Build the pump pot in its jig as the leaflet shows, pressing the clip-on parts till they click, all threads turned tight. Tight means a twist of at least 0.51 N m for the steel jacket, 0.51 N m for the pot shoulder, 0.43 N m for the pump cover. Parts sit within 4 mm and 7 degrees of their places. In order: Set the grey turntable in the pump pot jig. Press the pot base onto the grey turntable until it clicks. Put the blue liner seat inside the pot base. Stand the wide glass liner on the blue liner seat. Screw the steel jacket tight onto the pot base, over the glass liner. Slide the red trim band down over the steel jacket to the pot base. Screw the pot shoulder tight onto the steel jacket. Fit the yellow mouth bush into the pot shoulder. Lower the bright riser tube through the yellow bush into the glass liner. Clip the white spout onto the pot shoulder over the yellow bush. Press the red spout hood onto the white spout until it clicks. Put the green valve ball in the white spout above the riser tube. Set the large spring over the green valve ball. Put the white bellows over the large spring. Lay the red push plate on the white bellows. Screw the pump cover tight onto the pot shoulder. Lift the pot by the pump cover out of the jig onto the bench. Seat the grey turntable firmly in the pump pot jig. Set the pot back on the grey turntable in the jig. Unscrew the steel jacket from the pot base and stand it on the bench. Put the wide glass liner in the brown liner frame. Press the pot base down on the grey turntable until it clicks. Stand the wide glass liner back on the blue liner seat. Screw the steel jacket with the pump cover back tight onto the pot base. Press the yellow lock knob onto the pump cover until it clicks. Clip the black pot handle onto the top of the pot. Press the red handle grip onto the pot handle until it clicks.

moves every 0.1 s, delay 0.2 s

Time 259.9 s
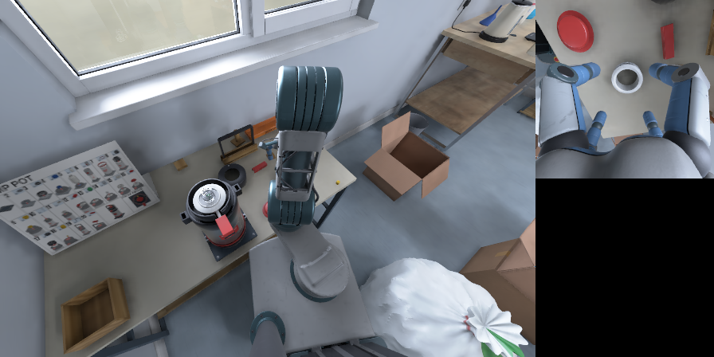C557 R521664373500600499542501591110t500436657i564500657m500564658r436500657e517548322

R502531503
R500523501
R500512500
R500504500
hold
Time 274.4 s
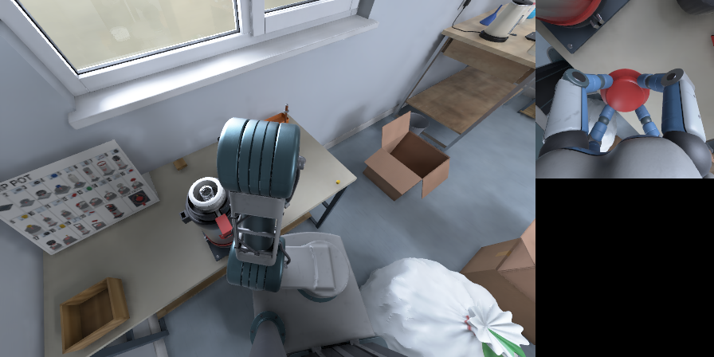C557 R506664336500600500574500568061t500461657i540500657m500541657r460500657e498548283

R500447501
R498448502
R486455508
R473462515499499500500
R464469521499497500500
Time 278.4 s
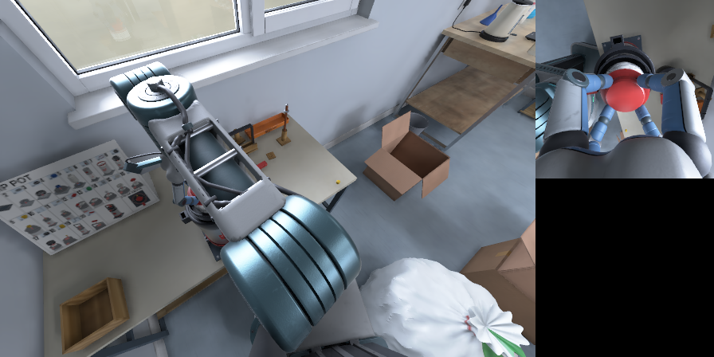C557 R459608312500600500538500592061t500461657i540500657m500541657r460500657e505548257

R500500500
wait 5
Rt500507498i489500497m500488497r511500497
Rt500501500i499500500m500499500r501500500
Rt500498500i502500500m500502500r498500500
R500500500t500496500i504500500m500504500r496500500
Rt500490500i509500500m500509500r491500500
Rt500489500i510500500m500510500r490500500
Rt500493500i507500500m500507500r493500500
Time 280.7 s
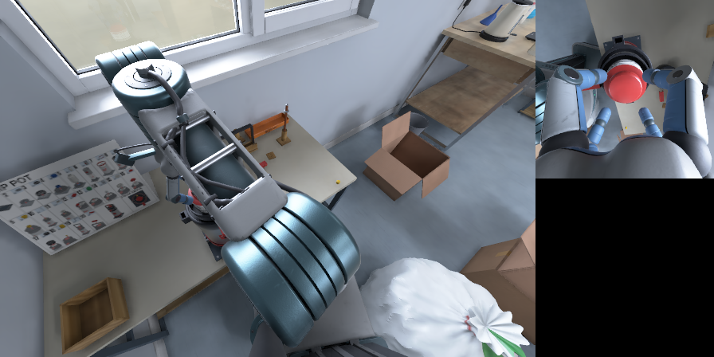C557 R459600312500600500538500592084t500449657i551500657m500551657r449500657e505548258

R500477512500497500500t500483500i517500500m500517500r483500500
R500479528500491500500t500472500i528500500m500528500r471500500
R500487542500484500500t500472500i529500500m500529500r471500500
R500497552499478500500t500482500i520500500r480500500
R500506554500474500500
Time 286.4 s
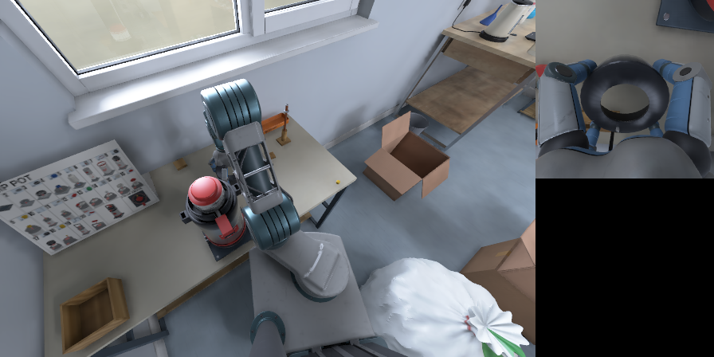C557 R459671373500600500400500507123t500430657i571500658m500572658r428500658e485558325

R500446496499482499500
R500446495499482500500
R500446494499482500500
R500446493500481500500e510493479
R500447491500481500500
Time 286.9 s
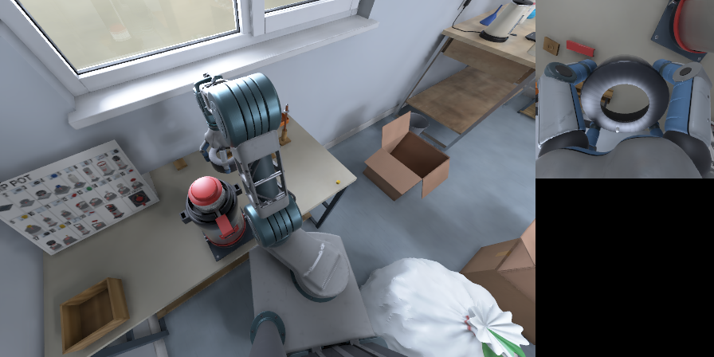C557 R459642371500600501403500476123t500430657i571500658m500572658r428500658e493550313

R499447488499482499500
R500447485499482499500
R500449482499481500500
R500451477499481500500
R500454473499482499500
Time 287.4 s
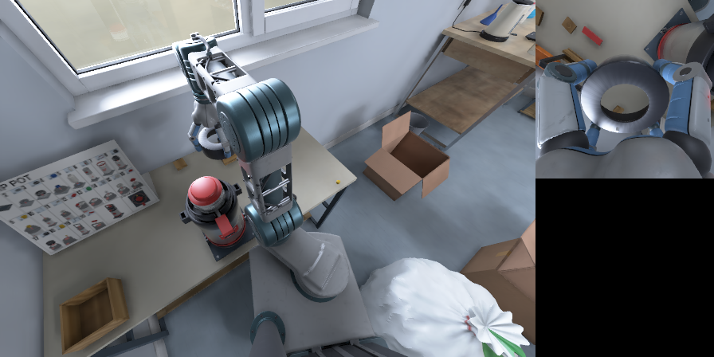C557 R459614364499600501417500444123t500430657i571500658m500572658r428500658e499547303

R499460466500482499500
R499467459500481500500
R500478451499481500500e513499470
R500487447499482500500e514501468
R499493446499482499500
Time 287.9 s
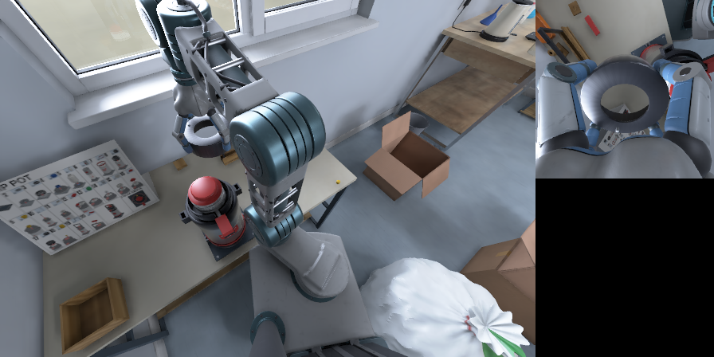C557 R459594344499600501441500420123t500430657i571500658m500572658r428500658e505546290

R500497446499483499500
R500503447499487500500
R500510450499491500500
R500522466499495499500
R499533485
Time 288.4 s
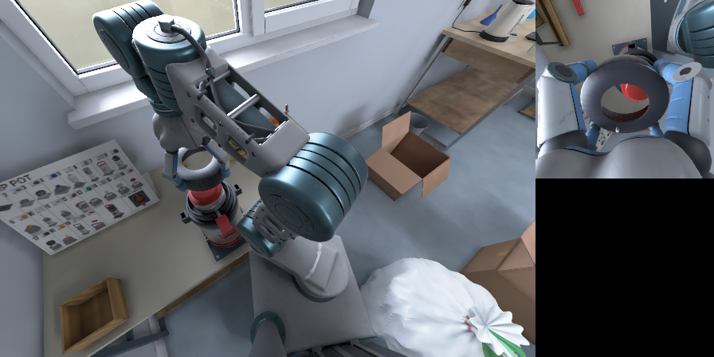C557 R459595316499600501463500407123t500430657i571500658m500572658r428500658e516549275

R500533497e504502494
R500525499e499501490
R500513498e497500491
R500505499
hold
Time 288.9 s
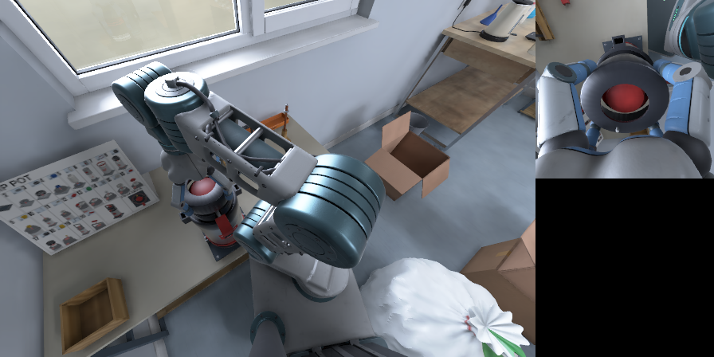C557 R459609312500600500465500406123t500430657i571500658m500572658r428500658e517550271

hold
R500499500500479501500
R500499500500458501500
R501500501500448500500
R500501500500446500500
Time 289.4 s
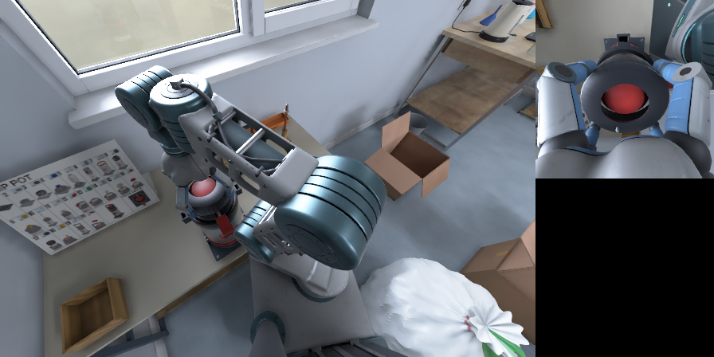C557 R459609312500600500494500400123t500430657i571500658m500572658r428500658e519550272

R499501500500447500500
R500501501501450500500
R500501501501455500500e513499525
R500500500501460500500e515498533
R500499501500471500500e512498530
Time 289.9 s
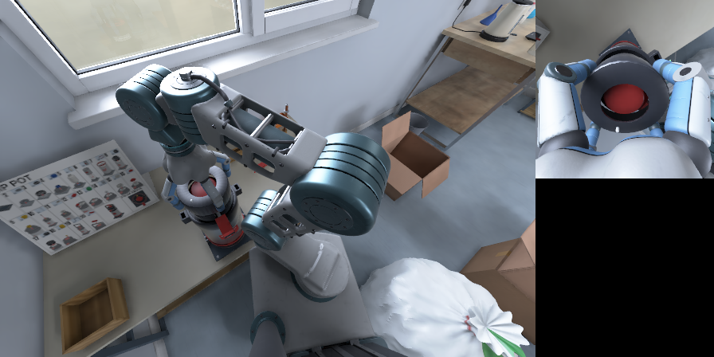C557 R459609312500600500578500437123t500430657i571500658m500572658r428500658e524550283

R500500500500481500500e510497529
R500500499500485500500e509495533
R500500501500486500500e509493537
R501499502500487501500e506492535
R500499500499488501500e505494529
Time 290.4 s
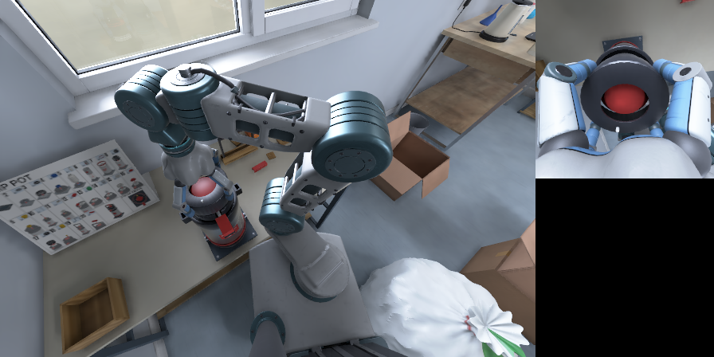C557 R459609313501600500596500472123t500430657i571500658m500572658r428500658e530548301

R500499500499489500500e502497520
R501501499499493500500
hold
hold
R500500500
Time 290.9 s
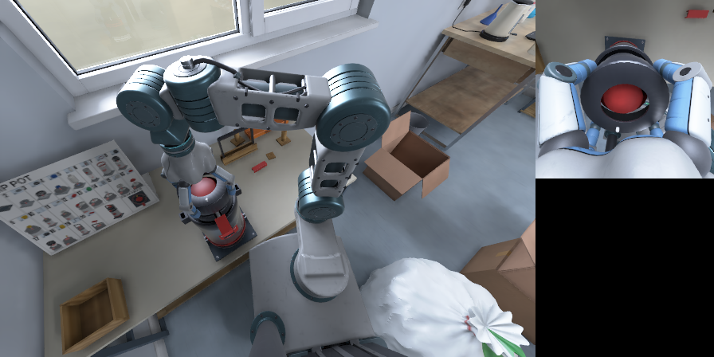C557 R459609312501600500599499488123t500430657i571500658m500572658r428500658e531546310

R501500500
hold
hold
R500498503500498500500e500504501
R499497503500497500500
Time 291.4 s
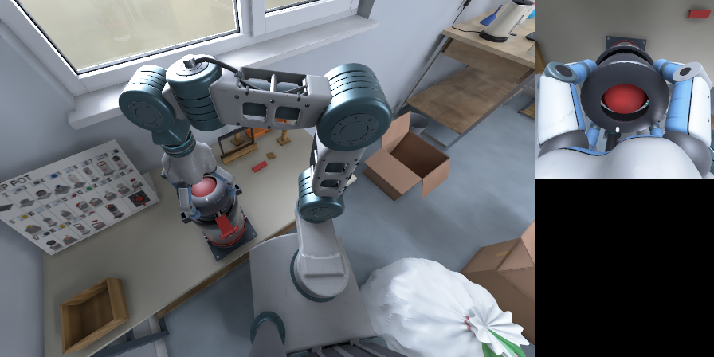C557 R459609312500600499599500487123t500430657i571500658m500572658r428500658e531546309

R499502500500496500500i462501497m499461497r539501497
R499505497501496500500i462501497m499461497r539501497
R499505498501496500500i462501497m499461497r539501497
Ri462501497m499461497r539501497e496529484
R500501500i462501497m499461497r539501497
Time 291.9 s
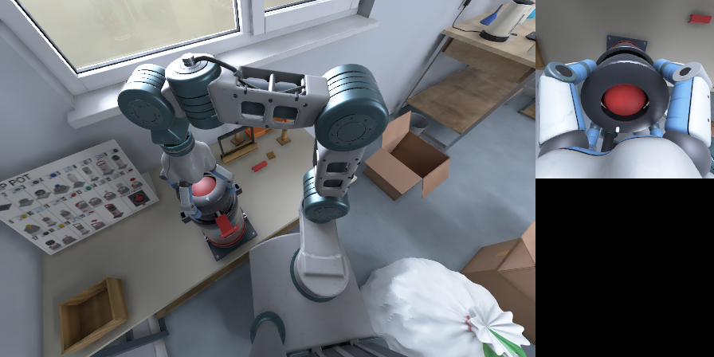C557 R458609312501600499600499494123t500430657i571500658m500572658r428500658e530547310

Ri462501497m499461497r539501497
Ri462501497m499461497r539501497
Ri462501497m499461497r539501497
Ri462501497m499461497r539501497
R501501500i462501497m499461497r539501497
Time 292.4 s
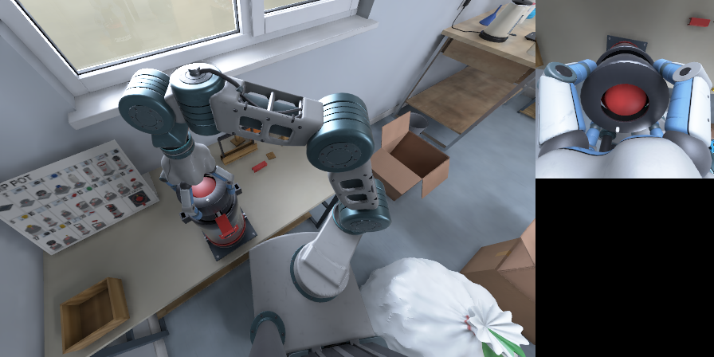C557 R458610312501600500600499495123t500430657i571500658m500572658r428500658e529555306

R499502500i462501497m498461497r539501497
R499504500i462501497m498461497r539501497
R500505500i462501497m498461497r539501497
R500505499i462501497m498461497r539501497e497507501
R500505500i462501497m498461497r539501497
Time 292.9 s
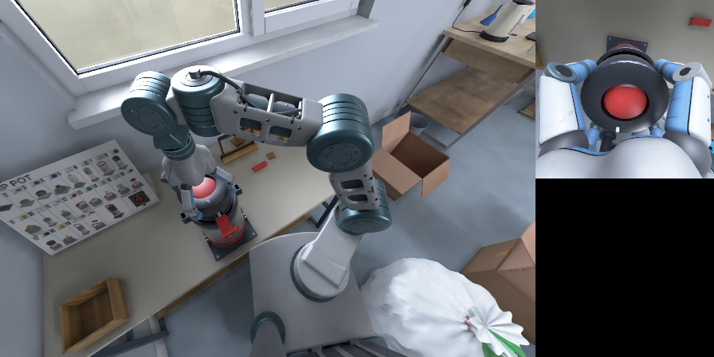C557 R458612312500600500600500495123t500430657i571500658m500572658r428500658e529556305

R501506501i462501497m498461497r539501497
R501506500i462501497m498461497r539501497
R500499500i462501497m498461497r539501497
R499498501i462501497m498462497r539501497
Ri462501497m498462497r538501497
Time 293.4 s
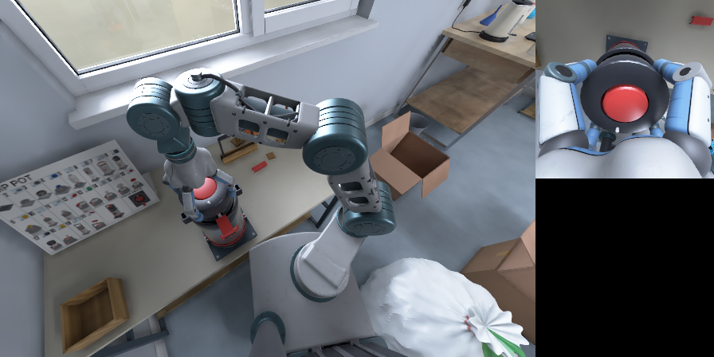C557 R458613312501600500600499495123t500430657i571500658m500572658r428500658e528557306

Ri462501497m498461497r539501497
Ri462501497m498461497r539501497
Ri462501497m498461497r539501497
R500499500500512501500i462501497m498461497r539501497
R500502501500533500500i462501497m498461497r539501497
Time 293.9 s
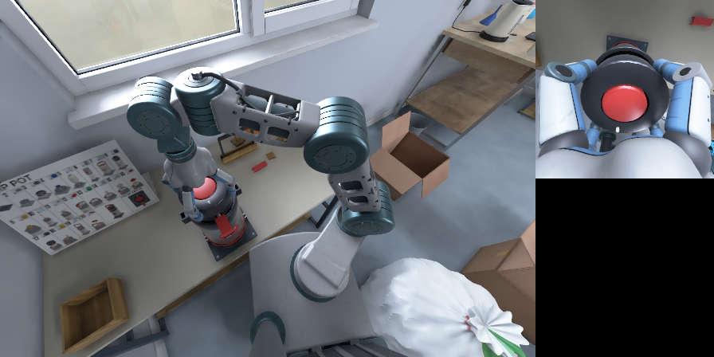C557 R458613312500600500600500495123t500430657i571500658m500572658r428500658e528556306

R501503500500547500500i462501497m498461497r539501497
R500503500500552500500i462501497m498461497r539501497
R499502500500553500500i462501497m498461497r539501497
R499502500500553500500i462501497m498461497r538501497
R499501500500553500500i462501497m498461497r538501497
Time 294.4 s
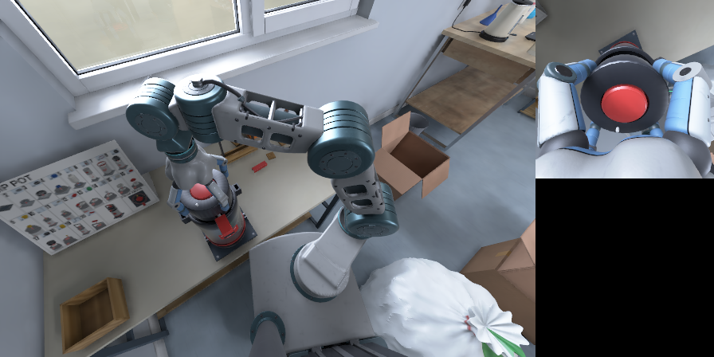C557 R458613312500600500565500424123t500430657i571500658m500572658r428500658e529557303

R499501500500553500500i462501497m498461497r538501497
R499502500500553500500i462501497m498461497r538501497
R499502500500552500500i462501497m498461497r538501497
R498502500500552500500i462501497m498461497r538501497
R498502500500553500500i462501497m498461497r538501497
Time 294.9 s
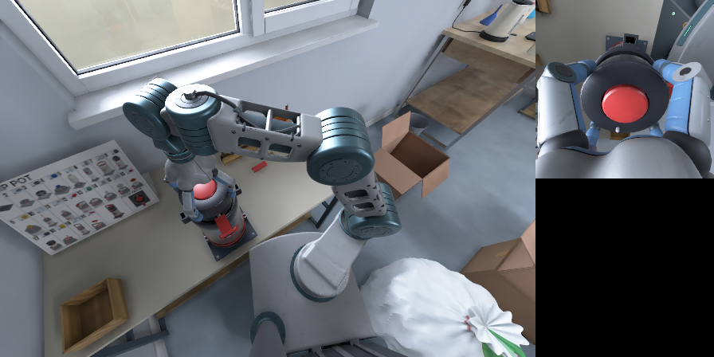C557 R458614312500600500472500404123t500430657i571500658m500572658r428500658e528558301

R499502500500553500500i462501497m498461497r538501497
R498502500500552500500i462501497m498461497r538501497
R498501501500552500500i462501497m498461497r538501497
R498501501500553500500i462501497m498462497r538501497
R498501501500553500500i462501497m498462497r538501497
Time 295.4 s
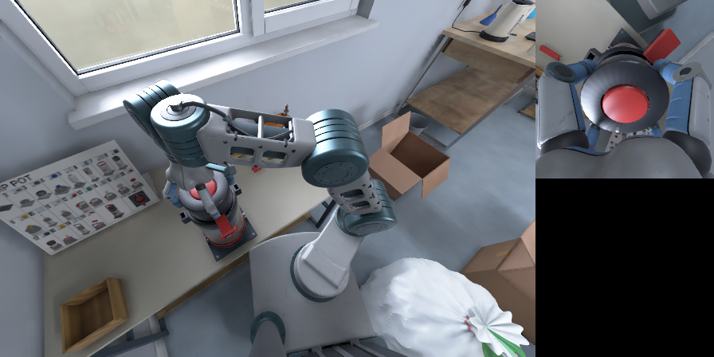C557 R458614312500600500404500471123t500430657i571500658m500572658r428500658e525558300

R499501501500553500500i462501497m498462497r538501497
R499502501500553500500i462501497m498462497r538501497
R499501501500553500500i462501497m498462497r538501497
R499501501500552500500i462501497m498462497r538501497
R498502501500552500500i462501497m498462497r538501497
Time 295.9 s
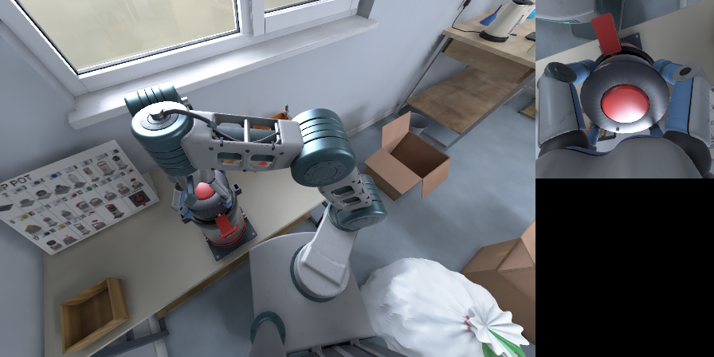C557 R458614312500600500424500564123t500430657i571500658m500572658r428500658e519558301

R499501501500553500500i462501497m498462497r538501497
R499501501500553500500i462501497m498462497r538501497
R499502501500553500500i462501497m498461497r538501497
R499502501500553500500i462501497m498461497r539501497
R499501501500553500500i462501497m498461497r538501497
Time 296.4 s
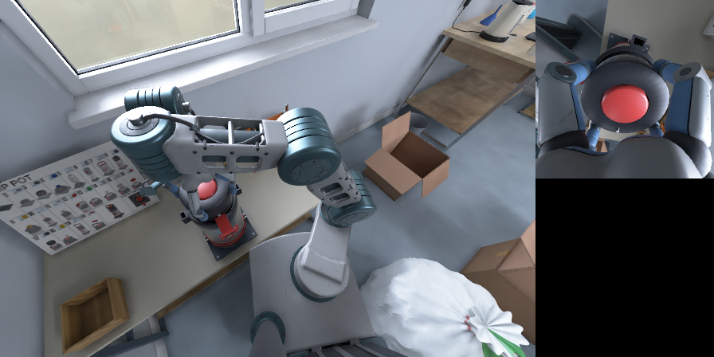C557 R458614312500600500512500599123t500430657i571500658m500572658r428500658e515558301

R499501501500553500500i462501497m498461497r538501497
R499501501500541500500i462501497m498461497r538501497
R499501501500520500500i462501497m497461497r539501497
Ri462501497m497461497r539501497
Ri462501497m497461497r539501497
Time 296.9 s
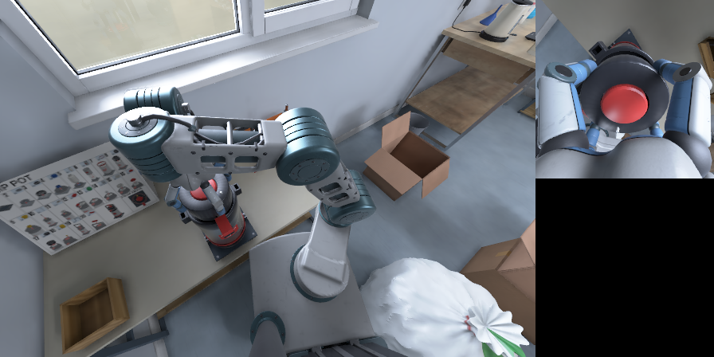C557 R458614312500600500578500563123t500430657i571500658m500572658r428500658e515558301

Ri462501497m497461497r538501497
R500500500500500500500i462501497m497461497r538501497
Ri462501497m497461497r539501497
Ri462501497m497461497r538501497
Ri462501497m497461497r538501497
Rt500515500i477501500m498476500r523501500
R499500501500499500500t500503500i496500500m500496500r504500500
Rt500498500i502500500m500502500r498500500
Rt500496500i504500500m500504500r496500500
R500500500t500491500i508500500m500507500r493500500
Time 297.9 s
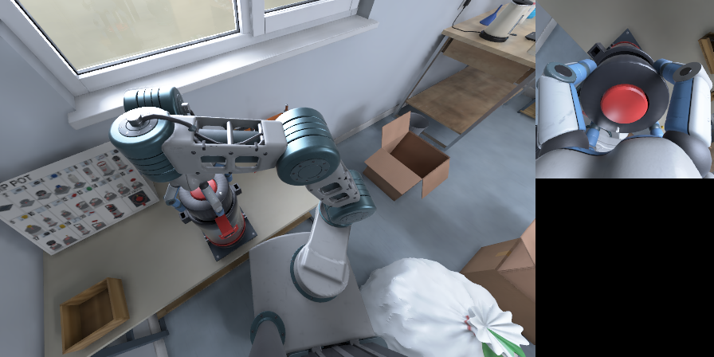C557 R458614312500600500578500563126t500428657i572500657m500573657r426500657e515558301

Rt500488500i510500500m500511500r489500500
Rt500492500i508500500m500507500r492500500
Rt500497500i504500500m500503500r497500500
R500500500500492500500
R500500500500474500500
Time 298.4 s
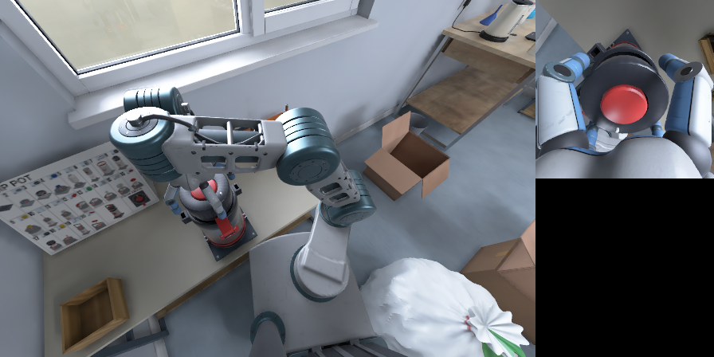C557 R458614312500600500578500563148t500417657i583500658m500583658r416500657e515558301

R500500500500459500500
R501499500500453501500
R500499500500452501500
R500499500500452500500
R500500500500453500500
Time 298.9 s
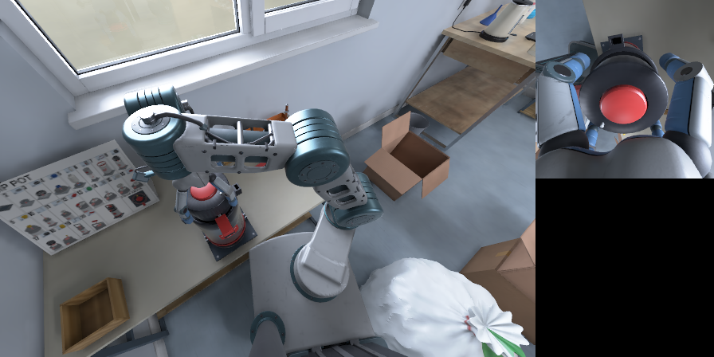C557 R458614312500600500518500598147t500417657i583500658m500583658r417500658e519558300

R500500500500453500500
R501499500499453500500
R500499500499453500500
R500500500500453501500
R500499500500453501500
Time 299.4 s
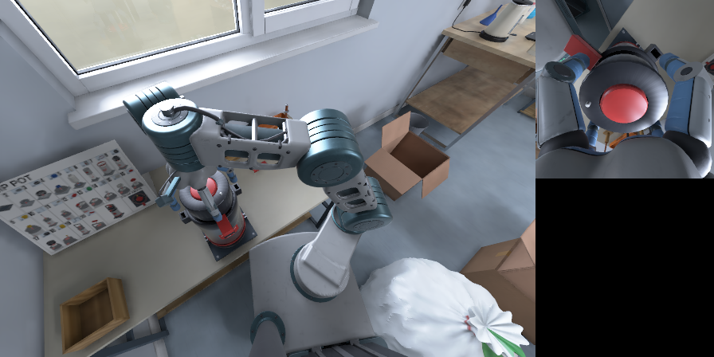C557 R458614312501600500434501576147t500417657i583500658m500583658r417500658e524558300

R500499500500453500500
R499500501500453500500
R500500501499460500500
R501499500499479500500
R500499500
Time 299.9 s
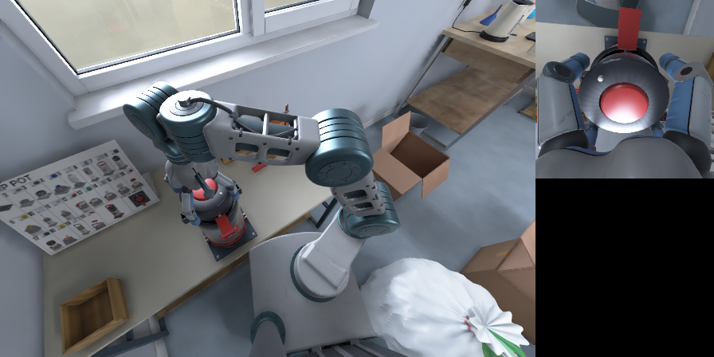C557 R458614312500600500400500500147t500417657i583500658m500583658r417500658e528558300

R499499500500500500500
hold
hold
Rt500510500i491500500m500491500r509500500
Rt500512500i488500500m500488500r512500500
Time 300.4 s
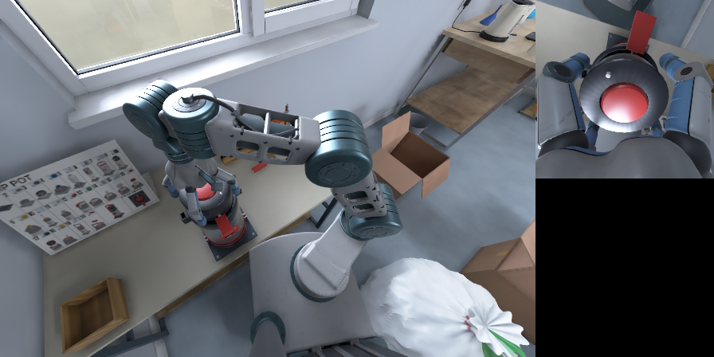C557 R458614312500600500400500494147t500417657i583500658m500583658r417500658e528558300

Rt500512500i489500500m500488500r511500500
Rt500505500i490500500m500490500r510500500
Rt500507501i491500501m500492501r508500501
Rt500516501i476500501m500478501r523500501
Rt500526499i462500498m500464498r537500498
Rt500526499m500464498
hold
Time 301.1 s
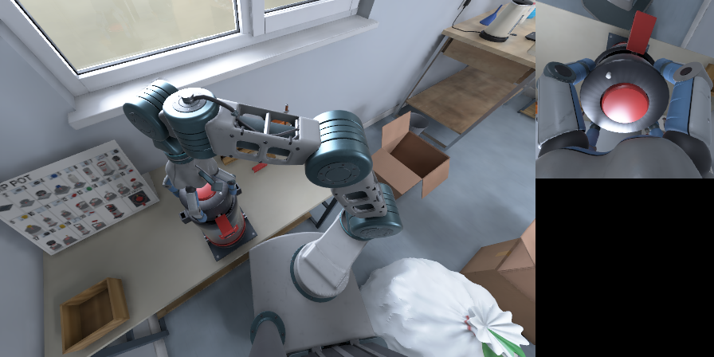C557 R458614312500600500400500495123t500428657i572500658m500571658r428500658e528558300

hold
R499500500500508500500
R499501500500527500500
R500502500500542500500
R500503500500549500500
R499503500500550500500
R499503500500550500500
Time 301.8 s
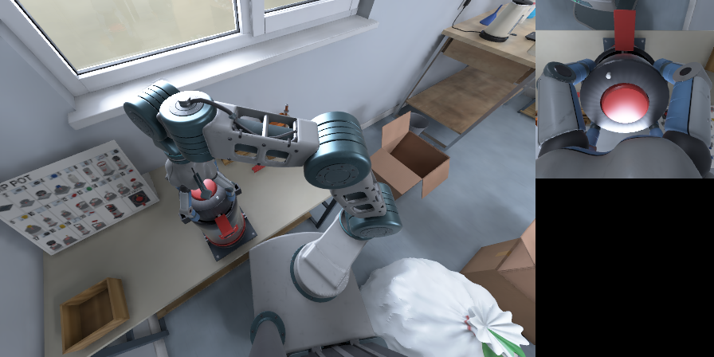C557 R458614312500600500407500538123t500428657i572500658m500571658r428500658e526559299

R499502500500550500500
R499502500500550500500
R499501500500550500500
R499501500500550500500
R499501500500550500500
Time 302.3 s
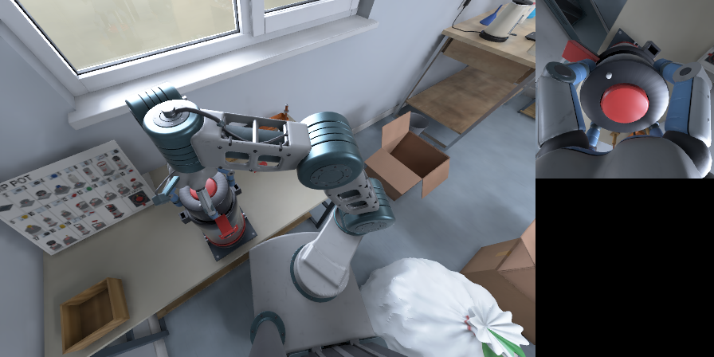C557 R458614312500600500475500597123t500428657i572500658m500571658r428500658e522558300

R499502500500550500500
R499501500500550500500
R499501500500550500500
R499502500500542500500
R499501500500523500500
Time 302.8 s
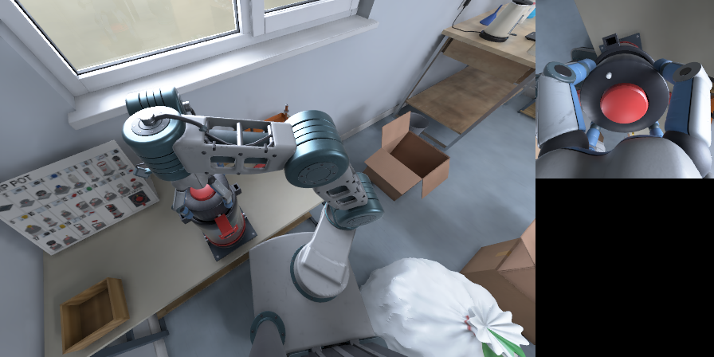C557 R458614312500600500562500578123t500428657i572500658m500571658r428500658e516558301

hold
hold
R500500500
hold
hold
hold
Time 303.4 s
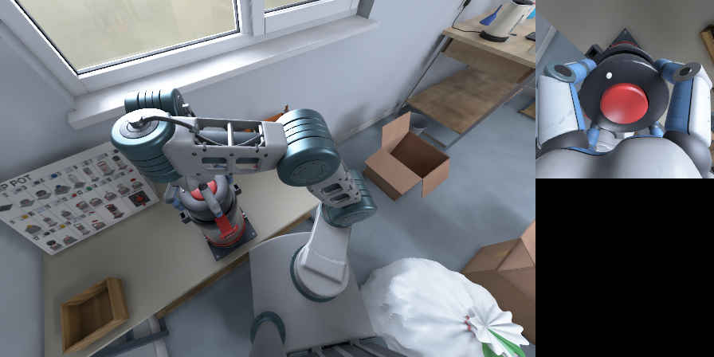C557 R458615312500600500582500557124t500428657i572500658m500571658r428500658e515558301

Rt500523500i465499498m501466498r534499498
Rt500511501i483499501m500484501r517499501
R499501501t500499500i501500500m500501500r499500500
Rt500498500i502500500m500502500r498500500
Rt500496500i504500500m500504500r496500500
R499501500t500490500i510500500m500510500r490500500
Rt500490500i509500500m500511500r489500500
Rt500494500i506500500m500507500r493500500
Rr499500500
hold
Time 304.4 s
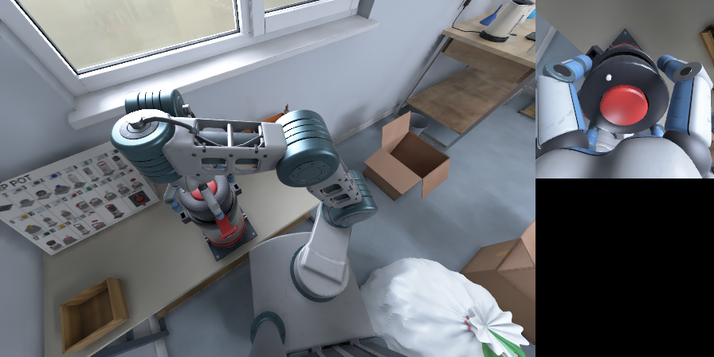C557 R458615312500600500582500557146t500417657i582500658m500582658r417500658e515559301

hold
Rt500508501i494500500m500494500r506500500
Rt500512500i489500499m500489499r511500499
Rt500512500i489500500r511500500
Rt500510500i489500500m500490500r511500500
Rt500501500i497500501m500497501r504500501
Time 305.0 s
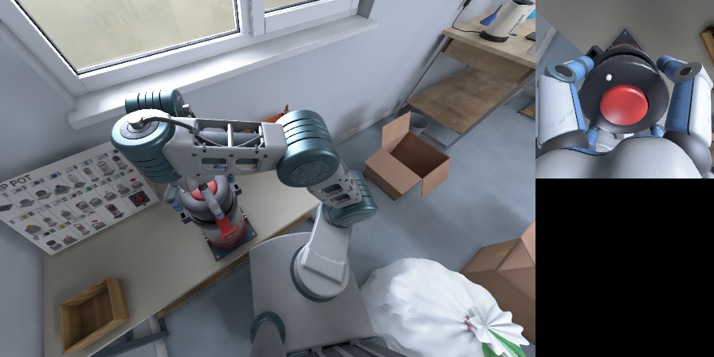C557 R458615312500600500582500557128t500427658i574500658m500574658r425500657e515559301

Rt500510501i483500501m500482502r518500501
Rt500520500i468500499m500468499r533500499
Rt500524500i463500498m500462498r539500498
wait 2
R500500500500504500500
R500501500500520500500
R500501500500536500500
R500502500500544500500
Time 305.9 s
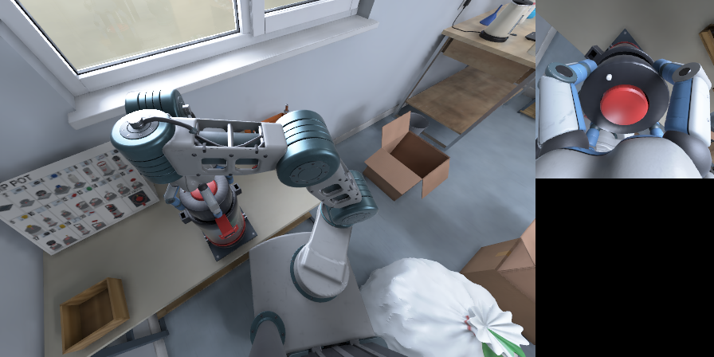C557 R458615312500600500586500552123t500430658i571500658m500572658r428500658e515559301

R500502500500544500500
R500501500500538500500
R499501500500532500500
R499501500500527500500
R500502500500522500500
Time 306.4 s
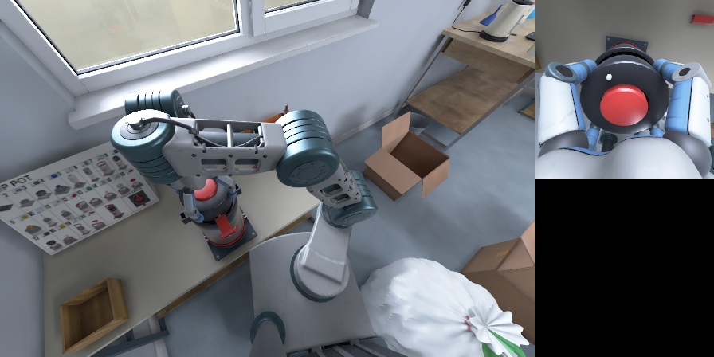C557 R458615312500600500598500481123t500430658i571500658m500572658r428500658e515559301

R500501500500518500500
R499501500500515500500
R499501500500512500500
R500502500500509500500
hold
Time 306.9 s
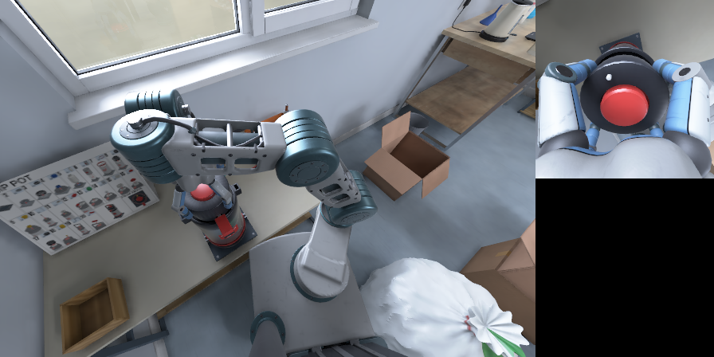C557 R458615312501600500585500447123t500430658i571500658m500572658r428500658e514559301

R499501500500502500500
hold
hold
hold
R499502500500505500500
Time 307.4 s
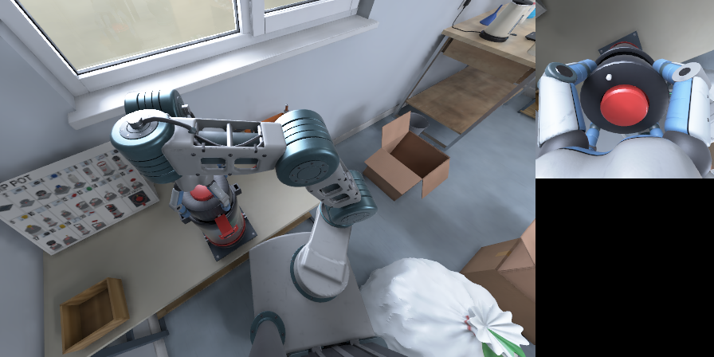C557 R458615312501600500582500442123t500430658i571500658m500572658r428500658e514559301

R499502500500508500500
R499502500500506500500
hold
hold
R499502500500502500500
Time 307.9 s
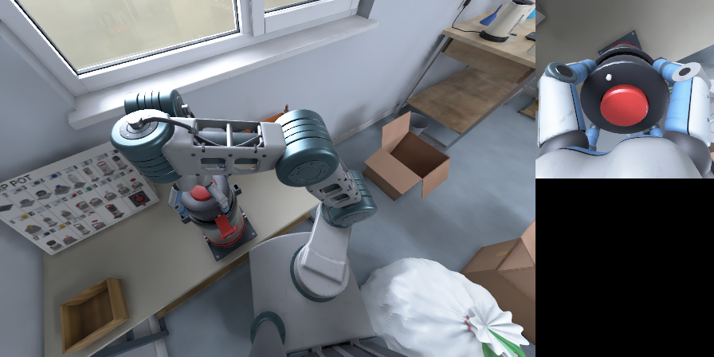C557 R458615312501600500578500437123t500430658i571500658m500572658r428500658e514559301

R499501500500505500500
R499501500500508500500
hold
hold
hold
R499501500500504500500
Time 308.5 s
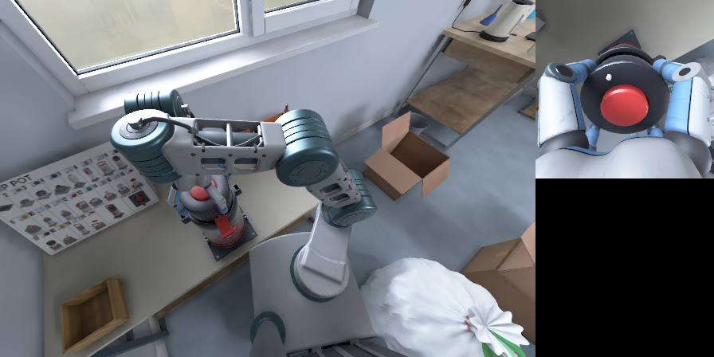C557 R458615312501600500574500432123t500430658i571500658m500572658r428500658e514558301

R499502500500508500500
R499502500500508501500
hold
R499502501500503500500
hold
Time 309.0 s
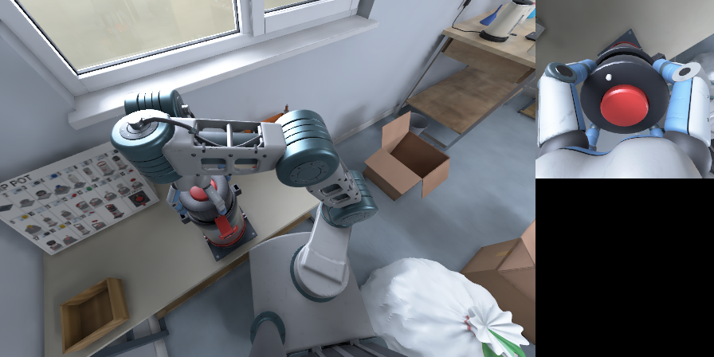C557 R458615312500600500569500427123t500430658i571500658m500572658r428500658e515559301

hold
R500503500500501500500
R500504500500500500500
R500506500e504507496
R500508500500500500500e504508495
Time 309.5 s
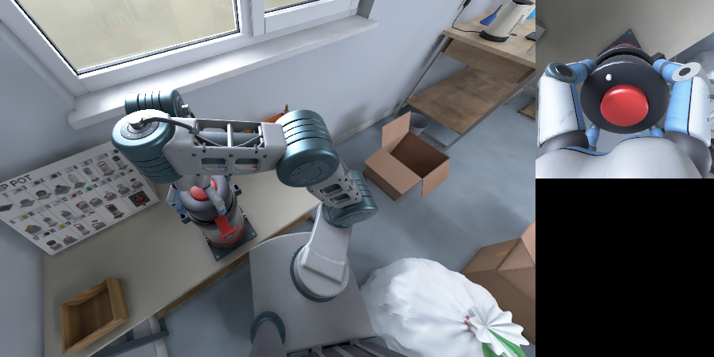C557 R458615312501600500569500428123t500430658i571500658m500572658r428500658e515559301

R499509500e500509496
R499511501e500510496
hold
hold
hold
